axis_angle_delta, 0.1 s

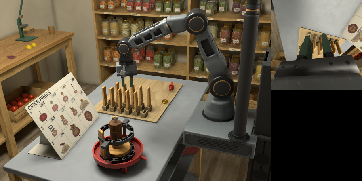R 485 119 295, 0 0 -100, 88 47 1, 26. Base. Camera -177 1420 971, 39 -81 -44, -91 -41 -5

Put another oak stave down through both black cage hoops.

position: -0.1 -6.8 -1.1; rotation: 0.00 0.00 -1.00 9.0
base: 0.0 0.0 0.0
